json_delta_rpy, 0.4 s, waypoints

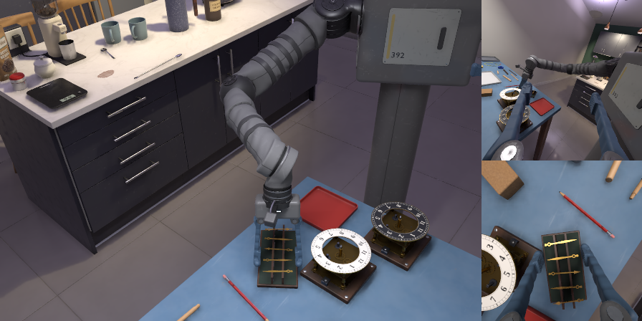R 650 -317 46, 26 4 -97, 15 -99 0, 82. L 328 123 357, 9 -99 -7, -99 -9 10, 124. Camera 1375 -214 896, -77 -19 -60, -20 98 -5

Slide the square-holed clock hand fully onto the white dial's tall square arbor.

{"right": {"position": {"x": -0.1, "y": -0.2, "z": -0.6}, "grip": 0.55}}
